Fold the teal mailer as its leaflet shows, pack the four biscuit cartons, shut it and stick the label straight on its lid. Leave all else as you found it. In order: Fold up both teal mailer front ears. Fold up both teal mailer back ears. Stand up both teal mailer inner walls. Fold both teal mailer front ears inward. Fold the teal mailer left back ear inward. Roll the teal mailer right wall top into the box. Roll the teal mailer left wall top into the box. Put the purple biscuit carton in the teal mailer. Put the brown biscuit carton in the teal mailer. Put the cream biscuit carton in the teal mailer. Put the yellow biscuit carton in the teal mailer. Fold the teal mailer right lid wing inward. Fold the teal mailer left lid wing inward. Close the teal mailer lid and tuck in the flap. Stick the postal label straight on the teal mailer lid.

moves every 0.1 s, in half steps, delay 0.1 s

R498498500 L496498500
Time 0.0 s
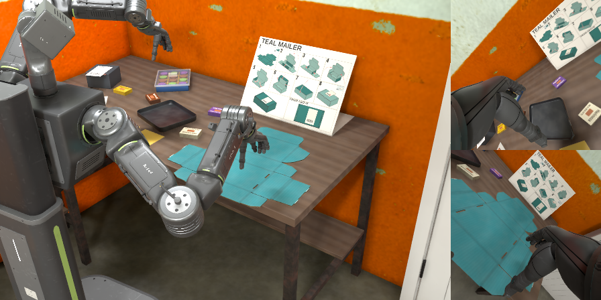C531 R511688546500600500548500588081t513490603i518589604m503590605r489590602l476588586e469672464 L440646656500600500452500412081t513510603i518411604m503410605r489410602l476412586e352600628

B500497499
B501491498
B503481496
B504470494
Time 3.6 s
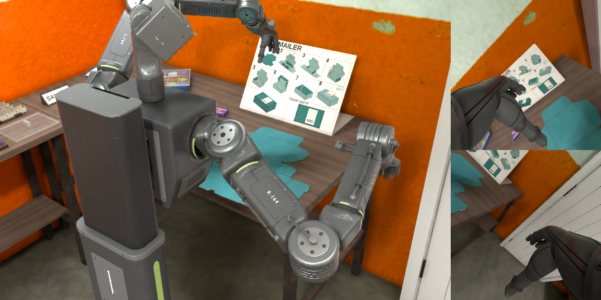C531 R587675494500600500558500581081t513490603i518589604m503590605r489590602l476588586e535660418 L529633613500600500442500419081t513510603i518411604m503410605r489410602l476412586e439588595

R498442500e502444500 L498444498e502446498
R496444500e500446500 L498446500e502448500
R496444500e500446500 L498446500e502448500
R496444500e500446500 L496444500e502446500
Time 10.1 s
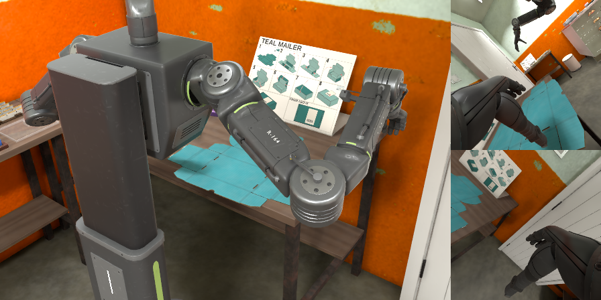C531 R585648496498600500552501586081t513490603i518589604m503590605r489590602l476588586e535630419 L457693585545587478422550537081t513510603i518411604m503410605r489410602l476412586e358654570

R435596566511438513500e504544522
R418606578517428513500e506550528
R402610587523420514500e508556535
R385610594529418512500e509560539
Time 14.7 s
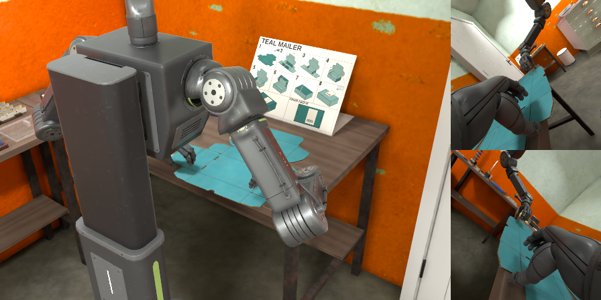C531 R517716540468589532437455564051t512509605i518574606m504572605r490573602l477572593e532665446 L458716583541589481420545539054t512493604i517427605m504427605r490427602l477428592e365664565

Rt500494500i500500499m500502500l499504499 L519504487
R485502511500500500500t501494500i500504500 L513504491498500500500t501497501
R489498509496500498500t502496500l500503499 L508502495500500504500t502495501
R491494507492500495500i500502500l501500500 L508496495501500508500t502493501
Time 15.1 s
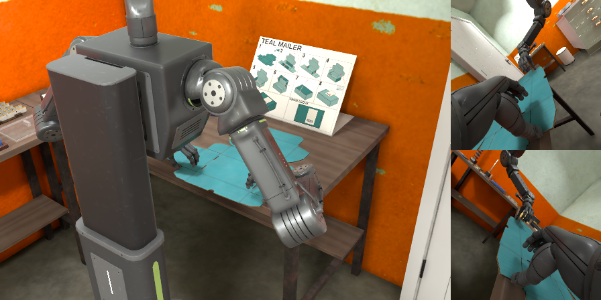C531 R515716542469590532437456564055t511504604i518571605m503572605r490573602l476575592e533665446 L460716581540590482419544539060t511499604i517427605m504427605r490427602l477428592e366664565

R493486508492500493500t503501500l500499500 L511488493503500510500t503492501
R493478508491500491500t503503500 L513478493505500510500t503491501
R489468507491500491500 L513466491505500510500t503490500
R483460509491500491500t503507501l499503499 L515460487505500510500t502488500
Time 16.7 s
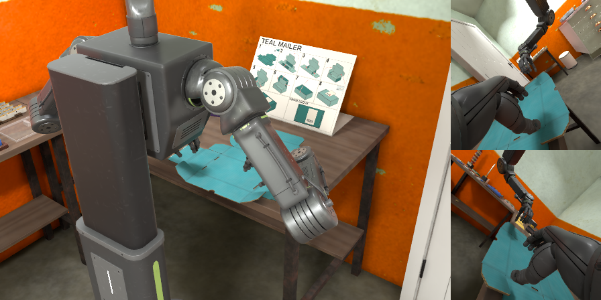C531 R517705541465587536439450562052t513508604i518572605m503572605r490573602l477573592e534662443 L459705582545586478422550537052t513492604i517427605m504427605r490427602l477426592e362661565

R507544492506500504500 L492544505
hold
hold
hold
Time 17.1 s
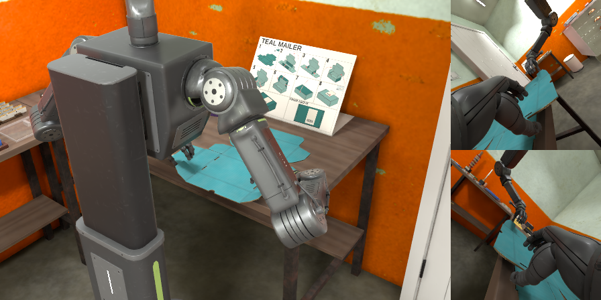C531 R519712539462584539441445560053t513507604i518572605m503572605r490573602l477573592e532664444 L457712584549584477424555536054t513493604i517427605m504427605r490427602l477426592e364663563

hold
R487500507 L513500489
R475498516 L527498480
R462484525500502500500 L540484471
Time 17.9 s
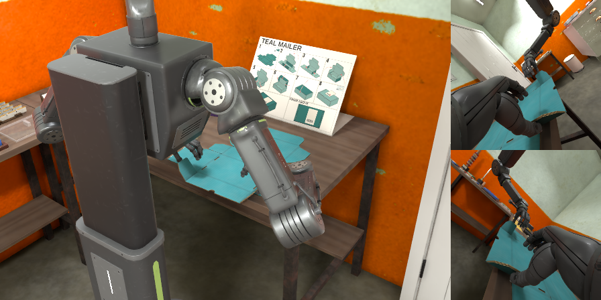C531 R510707546462584539441446560055t513505604i518572605m503572605r490573602l477573592e531666446 L467707577549584477424554536055t513495604i517427605m504427605r490427602l477426592e366665564

R437498544 L561498454
R441520542 L557520458
R447536534t500502500 L551536463
R462542525 L536542472
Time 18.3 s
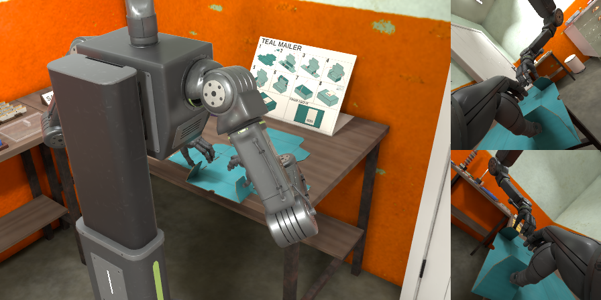C531 R500709553462584539441446560054t513506605i518572605m503572605r490573602l477573592e528670451 L476709570549584477424554536055t512494604i517427605m504427605r490427602l477426592e372670562

R477538514 L523540482
R487526507 L511526491
R496510502 L502510496t500499501
R511484491 L488484505
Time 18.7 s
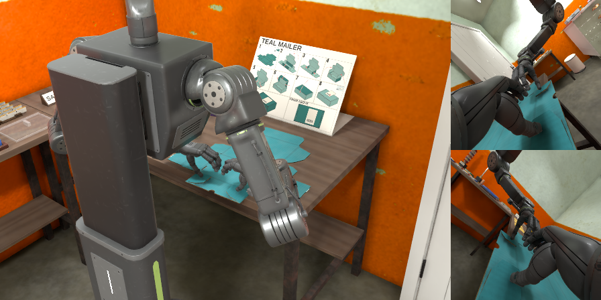C531 R497713554462584539441446560053t512506604i518572605m503572605r490573602l477573592e525673454 L479713568549584477424554536054t512494604i517427605m504427605r490427602l477426592e376672561

R527462482 L473462518
R557444462 L445444540
R580442448 L424444559
R599456459500504500500 L430456581500498500500
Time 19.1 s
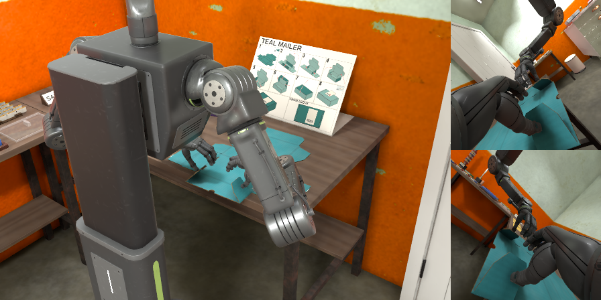C531 R505707550462584539442446560053t512507605i518572605m503572605r490573602l477573592e530668449 L472707573549584477424554536054t512493605i517427605m504427605r490427602l477426592e369667563

R609474488498508500500t500499500 L453474599500494502500t500501499
R612490532496514498500 L494490616500488504500
R609502568496518498500 L527502626502482504500
R606506590496520496500 L551508630502478506500
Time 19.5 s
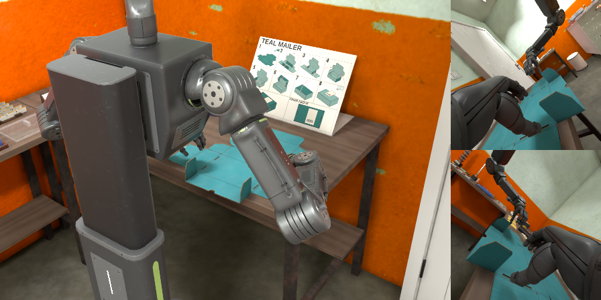C531 R522704552465585540445447565054t512506605i518572605m503572605r490573602l477573592e536666451 L468704591549585479421553532055t512494604i517427605m504427605r490427602l477426592e370665570

R603510598496522496500 L559508630504478506500
R601508597494522496500 L561508627504478506500
R596508593494522496500 L557508622504478506500e578506558
R581506578496518496500 L547506602504482504500e567500549
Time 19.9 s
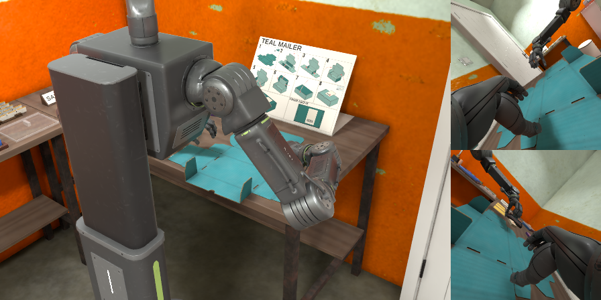C531 R539706568471586541452450572054t512506605i518572605m503572605r490573602l477573592e540669466 L478706612548587486416550523055t512494604i517427605m504427605r490427602l477426592e383668579

R560504558498514496500 L537504577502486504500
R536502535 L521502546502490502500
hold
hold
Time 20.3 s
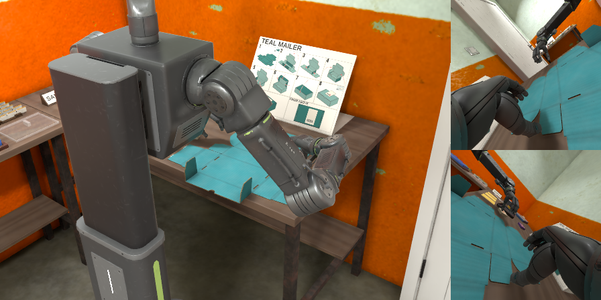C531 R548706576475587542456451575054t512506605i518572605m504572605r490573602l477573592e542669474 L483707622547587489414548518055t512494604i517427605m504427605r490427602l477426592e389668584

hold
hold
hold
R498520502496500498500 L502520498502500502500
R496538504494500498500 L504538496502500504500
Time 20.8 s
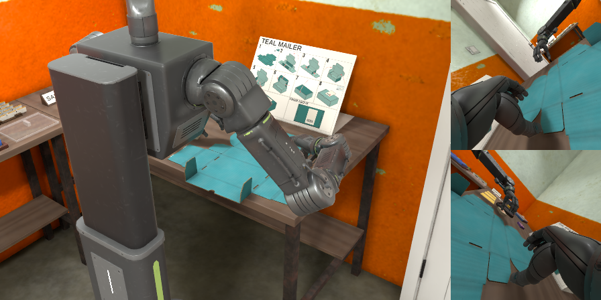C531 R548706576475587542456451575054t512506605i518572605m504572605r490573602l477573592e542669474 L483707622547588490414548517055t512494604i517427605m504427605r490427602l477426592e390668584

R494548504494500496500 L506548496502500506500
R494544504 L506544496
R494536502 L504536496
R494528502 L502528494
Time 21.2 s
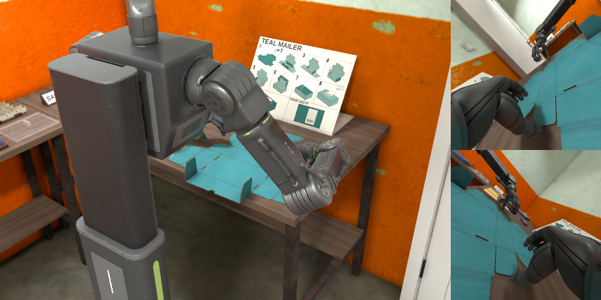C531 R547714576477589539455454577054t512506605i518572605m503572605r490573602l477573592e540670477 L484714622545589491413546518055t512494604i517427605m504427605r490427602l477426592e393669583

R490518505 L509516491
R481508511 L515508485
R475506516 L523506482
R475504518e497504510 L525504482
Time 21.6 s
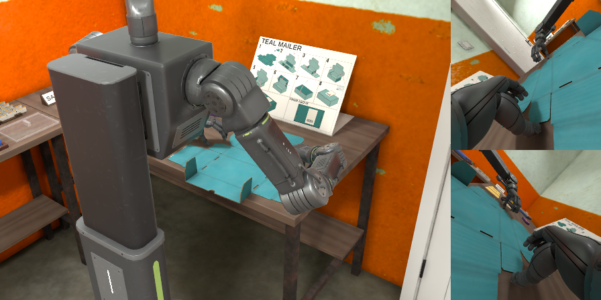C531 R545716577477589539455455577053t511506604i518572605m504572605r490573602l477573592e539671479 L485716621545589491413546518054t511494604i517427605m504427605r490427602l477426592e395670582

R481504513t502499500 Lt502501501
R487504507 L513504491500500500500t503499501
R492500505496500500500t505503501 L509502493500502504500t504496501
R492494505490500497500 L508496495501500510500t505494501
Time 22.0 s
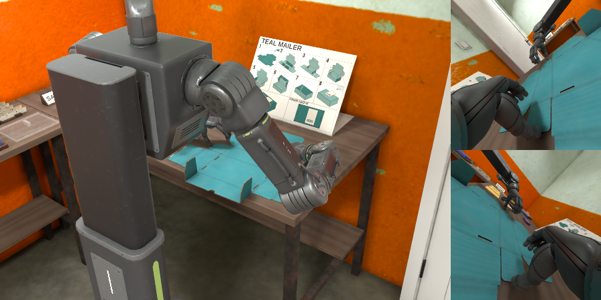C531 R543716579478589539454455577058t509502604i518572605m504572605r490573602l477574592e540671479 L488716619544590492412544518059t509499604i517427605m504427605r490427602l477426592e395670583

R491486507488500495500t506505501 L509488493501500512500t506493501
R489478507488500493500t507506501 L511478493503500512500t506492501
R487466507488500493500t506509500 L511466489503500512500t506491501
R483458509488502493500t506511500 L515458487501500512500t506489501
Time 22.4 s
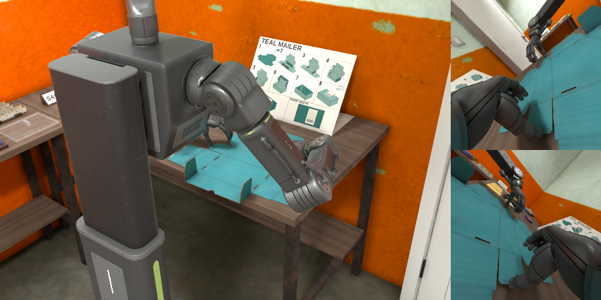C531 R543714580481593532453462580060t511499604i518572605m504572605r490573602l477574592e543669479 L489714619537593493409537519060t511500604i517427605m504427605r490427602l477426592e394669585

R479454513t506513500 L519456483t506487501
R475456514t506513500 L523456482500500504500t507486500
R471458518502500502500t506514500 L526458478t507485500
R467460520t506514500 L528460476498500496500t507484500
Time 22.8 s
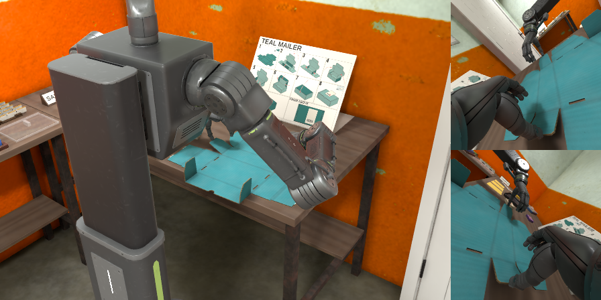C531 R540707582484595528452468582058t512501604i518572605m504572605r490573602l477574592e545667480 L491707617532595494407532520060t511500604i517427605m504427605r490427602l477426592e394666588

R469462520508500507500t506514500 L528462476497500492500t507484500
R477466512510500507500t505513500 L521464481497500488500t506485500
R507478492515500509500 L492478503495498482500
R538494467519500511500t498497500l500501500 L458494525496498478500t498502500
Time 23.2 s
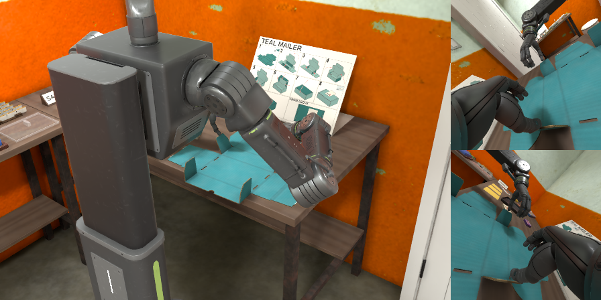C531 R536701585482593531453464580045t517515604i518572605m503572605r490573602l477574592e545667480 L495701614535593493409536519045t518484604i517427605m504427605r490427602l477426592e394667588

R560526448525500516500t496492500 L431526541494500472500t495509500
R566554445529500516500t496491500 L425554543494500468500t495510500
R549568459523500514500 L446568532494500473500t497507500
R525564480 L471564518497500484500
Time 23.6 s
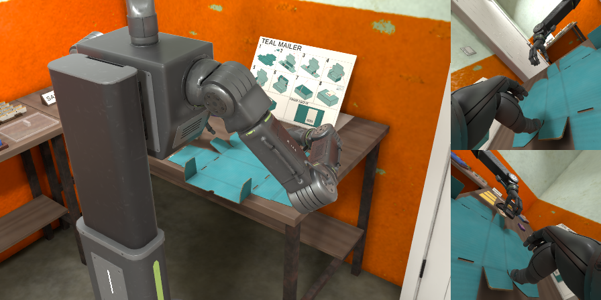C531 R545705578474586543456450574052t514508604i518572605m503572605r490573602l477575592e541669475 L486705620549586489415550518052t513492604i517427605m504427605r490427602l477426592e391669583

R507542492 L492544505
R498522498
hold
hold
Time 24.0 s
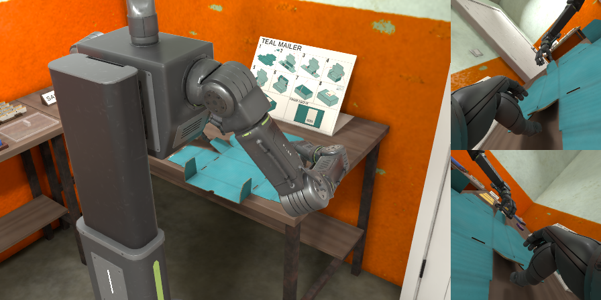C531 R547712577472584547458446572053t513506604i518572605m504572605r490573602l477575592e539671476 L484712622553584489418555517054t513494604i517427605m504427605r490427602l477426592e393671581

hold
hold
R485498507 L511498487
R471494514 L524494474
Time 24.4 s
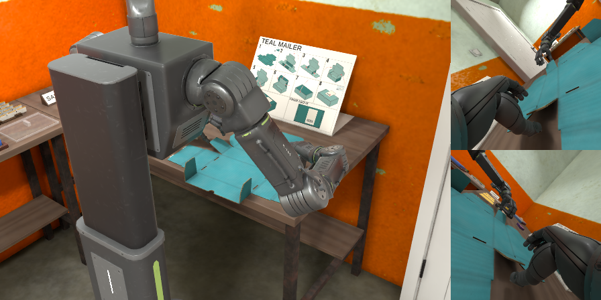C531 R546712577472584547458446573054t513506604i518572605m503572605r490573602l477575592e539671476 L484712621553584489418554517054t513494604i517427605m504427605r490427602l477426592e393671581

R456482523 L537482465
R452468529 L545468463
R447462534 L551462462
R443466538 L555466460e512500505
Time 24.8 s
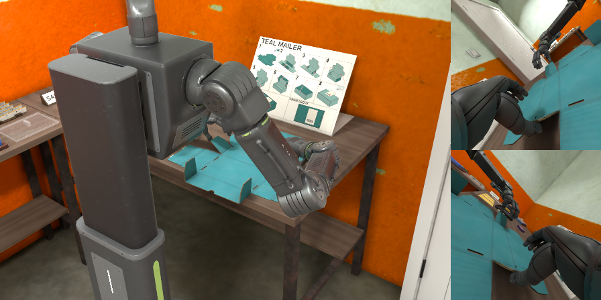C531 R539708581473584546457446573054t513506604i518572605m504572605r490573602l477575592e538672477 L491709616553584489418554517055t512494604i517427605m504427605r490427602l477426592e394672580

R439482542502500500500 L559482456
R437498542t500501501 L559500454
R441520540 L555520456
R449536535 L549536463
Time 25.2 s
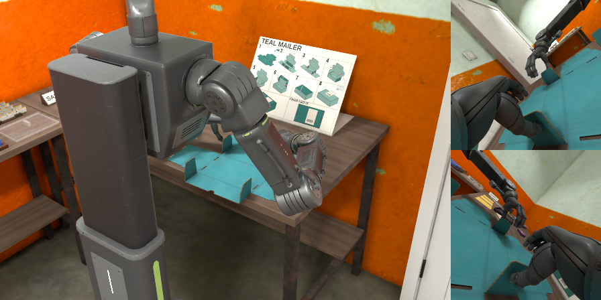C531 R529707588473584547457446572054t512506605i518572605m503572605r490573602l477575592e535673481 L501707609553584489418554517055t512495604i517427605m504427605r490427602l477426592e398673580

R462542523t500501500 L534542472t501499500
R475538514 L521538481
R487526507 L511526489
R496510500 L502510496
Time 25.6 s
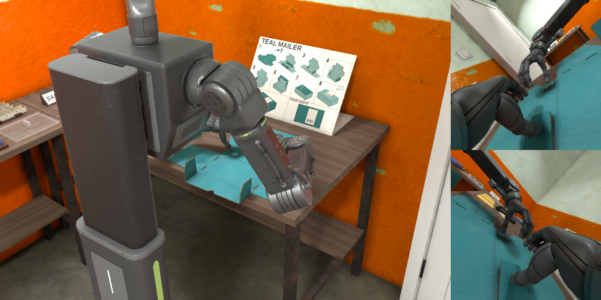C531 R524713592472584547458445572053t512506605i518572605m504572605r490573602l477575592e531676485 L506713605553584489418554517054t512494604i517427605m504427605r490427602l477426592e403675577

R511484491t501500500 L487484507
R527460480 L473460518t502500501
R557444460e545476457 L443444540
R579442435 L414442554
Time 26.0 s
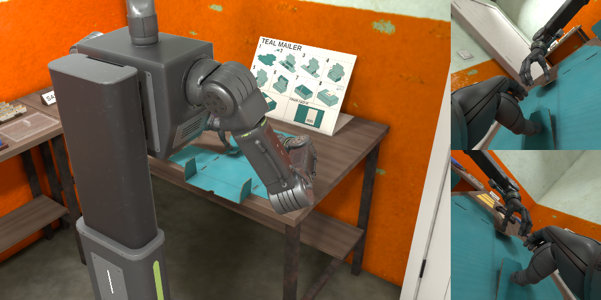C531 R528709589473584547457446572053t513507605i518572605m504572605r490573602l477575592e534674482 L502709608553584489418554517054t513493605i517427605m504427605r490427602l477426592e399673579

R586458412500496500500t500499500 L390456554500502500500
R582474394498492500500 L375474543500508502500t499500499
R565492380496488498500 L364492522502512504500
R549504369494484496500 L359504506502516506500
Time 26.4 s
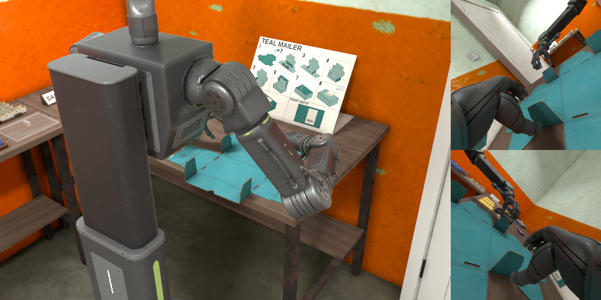C531 R542704573472584545455446572054t513506605i518572605m504572605r490573602l477575592e541669470 L483704616552585488418553520054t513493604i517427605m504427605r490427602l477426592e386669581

R540510364492482495500 L358510492501518508500t500501500
R534512366492482495500 L364514488501518508500e420460490
R526512388494484498500 L385512488502516506500
R520510413496488498500 L412510492502512506500
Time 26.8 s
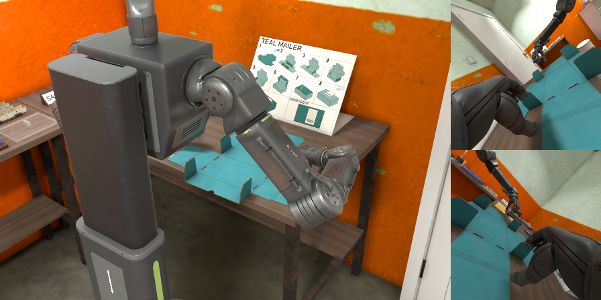C531 R548705552470587540447450569054t513506605i518572605m504572605r490573602l477575592e543663456 L461706615547587484418550528055t513494604i517427605m504427605r490427602l477426592e373663579

R512506449 L446506494
L474504496500504502500
hold
R500500496
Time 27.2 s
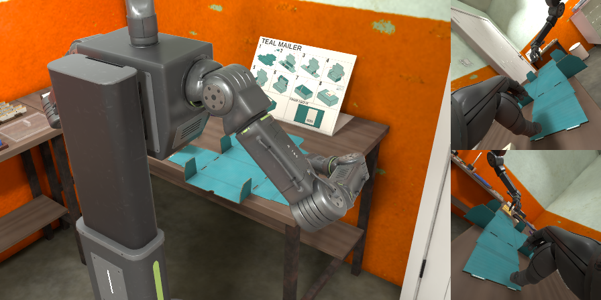C531 R549706546469587538445451568054t513506605i518572605m504572605r490573602l477575592e543661453 L454706614546587483418549531055t513494604i517427605m504427605r490427602l477426592e369661578

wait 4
L498498498
hold
hold
hold
R496520500498500498500 L500520496502500502500
R494538502494500496500 L502538494502500506500
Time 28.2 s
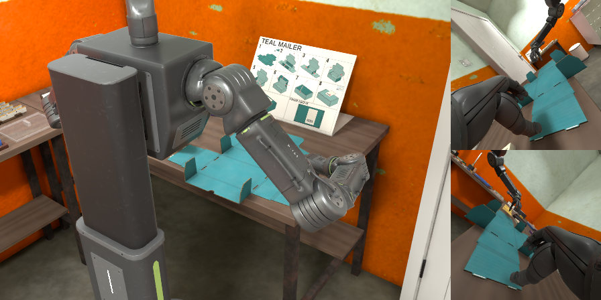C531 R549706545469587538445451568054t513506605i518572605m504572605r490573602l477575592e543661453 L454706614545587483418549531055t513494604i517427605m504427605r490427602l477426592e369661578

R492548503 L504548494502500506500
R494544504 L504544496
R494536502498500498500 L502536496502500502500
R494528502 L504528494
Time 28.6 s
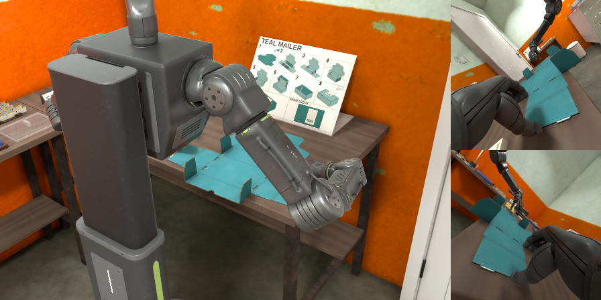C531 R548714546471589536444454569054t513506605i518572605m504572605r490573602l477575592e542664456 L455714613543589483417546531055t513494604i517427605m504427605r490427602l477426592e373663577

R488518505 L509518491
R481508511 L517508485
R477504514 L521504481
R475504516 L525504482
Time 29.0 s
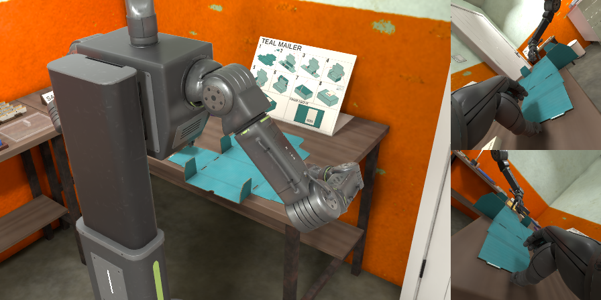C531 R546716547472589535444455569053t512507604i518572605m504572605r490573602l477575592e541665457 L456716612542589484417545532054t512494604i517427605m504427605r490427602l477426592e374664577

R481504513
R487504509 L511504491500500500500
R491500507496500498500 L509500493500500504500t502496501
R491494507492500495500t503505501e514488499 L510494495501500508500t503495501
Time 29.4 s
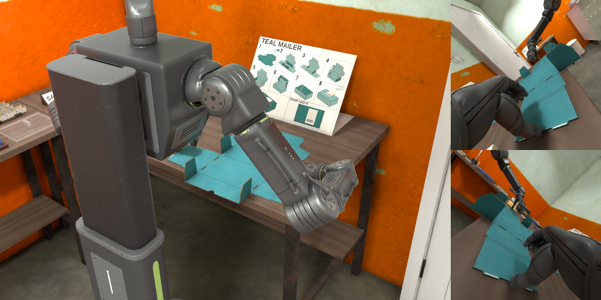C531 R544716549472590535443456569058t510502604i518572605m504572605r490573602l477575592e541665457 L458716610541590485416544532059t510498604i517427605m504427605r490427602l477426592e374664577

R491486507490500493500t504506501 L510484495503500512500t504493501
R489476507491500491500t504508501 L511476493505500512500t504492501
R485464507491500491500t504509500 L513464489505500512500t504490501
R481456509491500491500t504511500 L515456485505500510500t503489501
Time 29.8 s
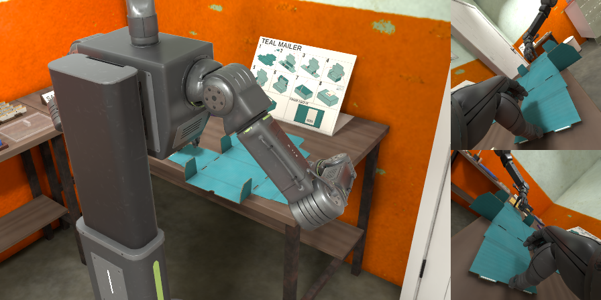C531 R544714550477593529441463572060t511500604i518572605m504572605r490573602l477575592e544662456 L460714610535593487413537533060t512500604i517427605m504427605r490427602l477426592e372662579

R477452514t504513500 L519454481t504487500
R473454518t504514500 L524454480t504485500
R469456520502500502500t504515500 L528456476498500498500t505483500
R467458520504500506500t503509501i500499500r500498500l500498500 L530458476496500496500t503492501i500501500r500502500l500501500
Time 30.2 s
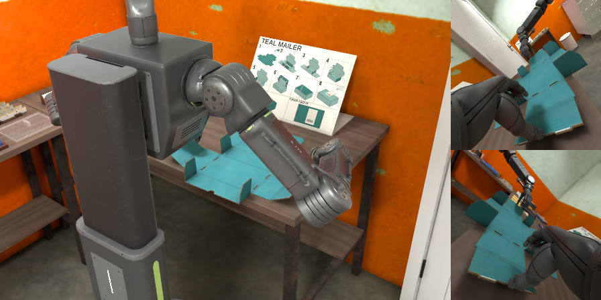C531 R541706552480595525440468573060t512500604i518572605m504572605r490573602l477575592e547659455 L462707608531595489412532534061t511500604i517427605m504427605r490427602l477426592e371659581

R473462516507500509500t501512501i500495500m500497500r500499500l500496500 L525462480495500492500t502488501i500506500m500503500r500501500l500503500
R485466507511500511500t501512501i500494500r500495500l500495500 L511468489493500487500t502488501i500506500m500504500r500505500l500503499
R522482479515500513500t500510500i500494500m500495500r500496500 L473482514493500481500t500490500i500507500m500505500r500504500l499501499
R555504454521500516500t500509499i500493500m500494500r500492500l500493500 L437504536492500475500t500491499i500507500m500506500r500508500l499505499
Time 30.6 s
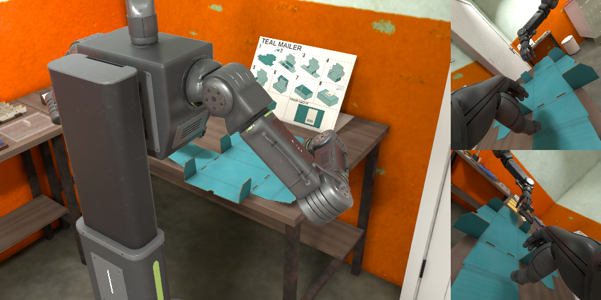C531 R537700554476593529441463572044t513512605i518567605m504570605r490570602l477570592e546659455 L466701605534593487413537533045t513489605i517432605m504430605r490430602l478431593e370659581

R573538437527500522500t500501500i500496500m500496500r500497500l500496500 L416536548488500467500t499499499i500504500m500504500r500503500l500499499
R573562439530500526500t500503500i500495500m500495500r500495500l500496500 L418562548485500461500t500497500i500505500m500505500r500505500l500503500
R553568454530502524500m500495500r500495500l500496500 L439568536487500463500t500498500m500505500r500505500l500504500
R532558472525502520500m500495500 L462560521490498471500t500499500i501500500m500502500l500505500e532526494
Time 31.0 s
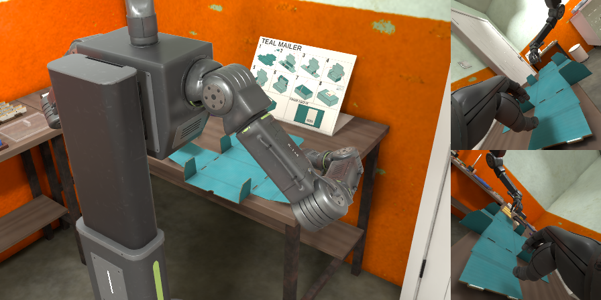C531 R548706545465584541447446565033t513517605i518561605m504564605r490564602l477565592e541663454 L454706613551584480422554530033t513484604i517439605m504436605r490436602l477433592e371663576

R513538485t500508498i500496499m500498499 L483538509495500484500t500491498i500505499m500502499l500504500e520512503
Rt500501500i500499500m500499500 Lt500499500i500501500m500502500l500501500e508502507
R498506496502500500500i500501500 Lt500495500i500503500m500502500l500501500
R498500498 L498500498500500500500t501487497i500507499m500505499
